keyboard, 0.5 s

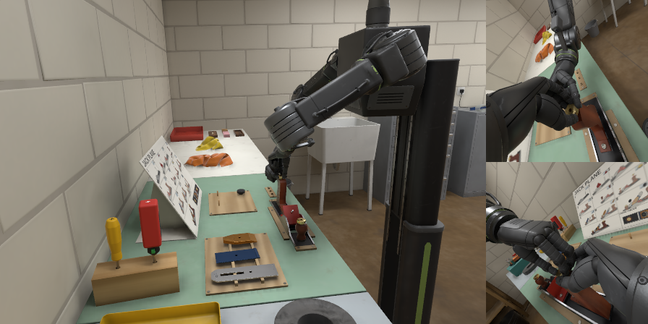R 129 377 1141, 35 21 -91, -93 0 -36, 10, tips 13 24 104, 14 55 105, 5 37 57, -8 33 51, -18 33 46. L 131 369 1135, 0 100 -1, 36 -1 -93, 17, tips 13 -24 104, 20 -54 105, 5 -54 105, -8 -34 51, -18 -34 45. Base. Camera 1357, -1 27 96, 100 3 0

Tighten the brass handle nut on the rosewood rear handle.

R> d1 e14 x10 middle 0 1 -3 ring 0 1 -3 little 0 1 -2 L> e13 x16 thumb 0 -3 -2 index 0 2 -1 middle 0 1 -1 ring 0 0 -2 little 0 -1 -2
